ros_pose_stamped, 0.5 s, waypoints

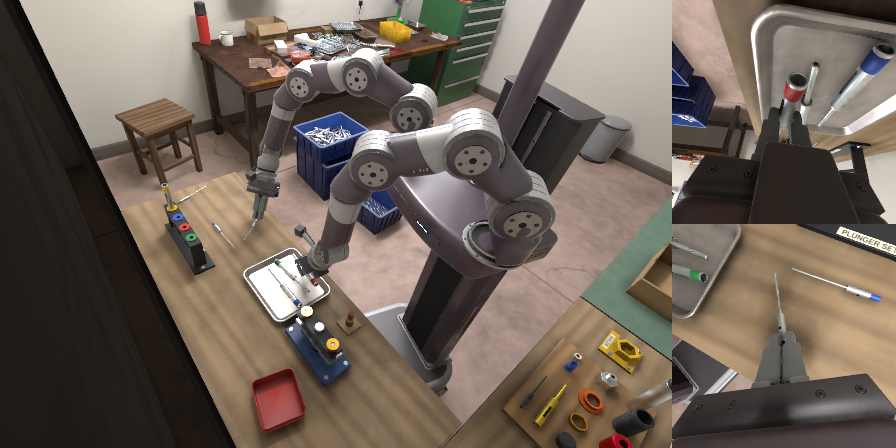R 451 -364 808, 35 46 -82, 80 -59 1, 6. L 370 -106 812, 14 -50 -85, 97 24 1, 16. Base. Camera 581 500 1625, -31 -64 -70, -93 36 9
right_pose: {position: {x: 0.4510, y: -0.3640, z: 0.8077}, orientation: {x: -0.851, y: -0.432, z: -0.270, w: 0.131}}
right_gripper: {position: 0.0061}
left_pose: {position: {x: 0.3702, y: -0.1057, z: 0.8121}, orientation: {x: 0.593, y: 0.758, z: -0.162, w: 0.218}}
left_gripper: {position: 0.0157}
base: {forward: 0.0000, left: 0.0000, turn_left: 0.000}

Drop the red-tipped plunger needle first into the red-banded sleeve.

right_pose: {position: {x: 0.4657, y: -0.3376, z: 0.9190}, orientation: {x: -0.857, y: -0.461, z: -0.209, w: 0.103}}
right_gripper: {position: 0.0000}
left_pose: {position: {x: 0.3448, y: -0.0815, z: 0.8404}, orientation: {x: 0.745, y: 0.643, z: -0.085, w: 0.155}}
left_gripper: {position: 0.0000}
base: {forward: -0.0002, left: 0.0000, turn_left: 0.000}
